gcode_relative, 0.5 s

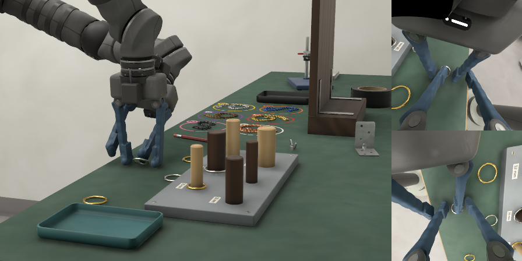R 481 -305 17, 2 5 -100, 94 -35 0, 44. L 454 -289 28, -33 -69 -65, -93 34 12, 50. Camera 533 -1522 332, 4 98 -21, 100 -4 0

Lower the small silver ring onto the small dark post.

T1 G91 G1 X0.0 Y0.0 Z0.0 A0.0 B0.0 C0.0 S23.4
T2 G91 G1 X0.0 Y0.0 Z0.0 A0.0 B0.0 C0.0 S50.2
